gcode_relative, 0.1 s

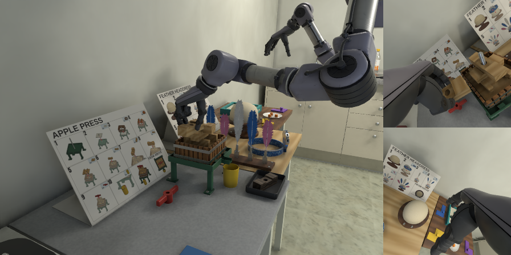R 458 -307 1209, 0 0 -100, 100 0 0, 96, tips 15 -12 123, 26 105 124, 5 106 125, -16 106 122, -40 102 103. L 422 441 1033, 0 1 -100, -99 -11 -1, 28, tips 14 -25 124, 22 -67 125, 5 -68 125, -12 -41 57, -28 -39 51. Base. Camera -114 1117 1314, 59 -74 -32, -79 -62 -1

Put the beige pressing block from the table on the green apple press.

T2 G91 G1 X8.7 Y-19.9 Z14.8 A-0.1 B0.1 C1.4 S12.7
T2 M100 (ring) -0.2 -1.2 -1.1
